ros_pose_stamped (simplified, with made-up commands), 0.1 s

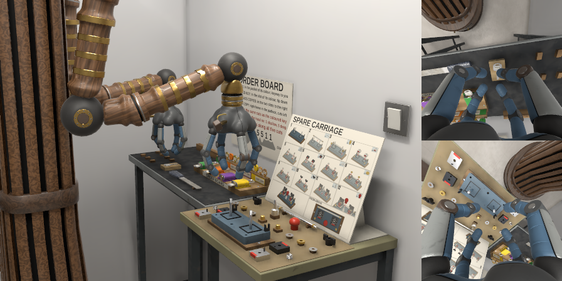R 374 -304 184, 0 0 -100, 10 100 0, 78, tips 0 -49 179, 49 0 179, 0 48 179, -48 0 179. L 467 339 82, 3 -2 -100, -59 81 -3, 38, tips 0 29 179, 29 0 179, 0 -29 179, -29 0 179. Base. Camera -354 -1538 598, 46 86 -23, 88 -47 0
right_pose: {position: {x: 0.3738, y: -0.3035, z: 0.1844}, orientation: {x: 0.049, y: 0.999, z: 0.000, w: 0.000}}
right_gripper: {position: 0.0776}
right_thumb: {thumb_x: 0.0000, thumb_y: -0.0489, thumb_z: 0.1792}
right_index: {index_x: 0.0491, index_y: 0.0002, index_z: 0.1791}
right_middle: {middle_x: 0.0004, middle_y: 0.0483, middle_z: 0.1792}
right_ring: {ring_x: -0.0483, ring_y: -0.0001, ring_z: 0.1790}
left_pose: {position: {x: 0.4669, y: 0.3394, z: 0.0825}, orientation: {x: -0.309, y: 0.951, z: -0.014, w: 0.011}}
left_gripper: {position: 0.0378}
left_thumb: {thumb_x: 0.0000, thumb_y: 0.0287, thumb_z: 0.1791}
left_index: {index_x: 0.0287, index_y: 0.0000, index_z: 0.1787}
left_middle: {middle_x: -0.0001, middle_y: -0.0287, middle_z: 0.1790}
left_ring: {ring_x: -0.0287, ring_y: -0.0001, ring_z: 0.1789}
base: {forward: 0.0000, left: 0.0000, turn_left: 0.000}

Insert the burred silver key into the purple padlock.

right_pose: {position: {x: 0.3739, y: -0.3034, z: 0.1844}, orientation: {x: 0.049, y: 0.999, z: 0.000, w: 0.000}}
right_gripper: {position: 0.0784}
right_thumb: {thumb_x: 0.0000, thumb_y: -0.0488, thumb_z: 0.1791}
right_index: {index_x: 0.0490, index_y: 0.0002, index_z: 0.1792}
right_middle: {middle_x: 0.0004, middle_y: 0.0486, middle_z: 0.1793}
right_ring: {ring_x: -0.0483, ring_y: 0.0000, ring_z: 0.1792}
left_pose: {position: {x: 0.4650, y: 0.3561, z: 0.0837}, orientation: {x: -0.301, y: 0.954, z: -0.008, w: 0.004}}
left_gripper: {position: 0.0381}
left_thumb: {thumb_x: 0.0000, thumb_y: 0.0292, thumb_z: 0.1791}
left_index: {index_x: 0.0288, index_y: 0.0000, index_z: 0.1787}
left_middle: {middle_x: 0.0000, middle_y: -0.0289, middle_z: 0.1790}
left_ring: {ring_x: -0.0289, ring_y: -0.0004, ring_z: 0.1791}
base: {forward: 0.0000, left: -0.0001, turn_left: 0.000}
